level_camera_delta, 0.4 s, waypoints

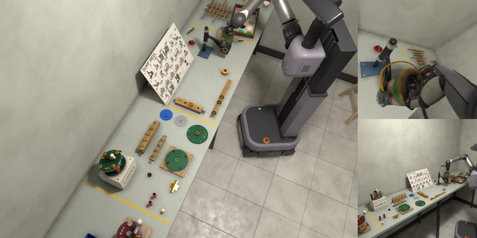R 309 1275 1351, 0 100 0, -9 0 100, 19, tips 14 17 90, 14 60 92, 5 38 53, -9 35 47. Base. Camera 1515, 0 87 50, 100 0 0

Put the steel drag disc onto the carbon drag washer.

R489462436500477500511t499495500i499507500m500500507r500498508 B500500500
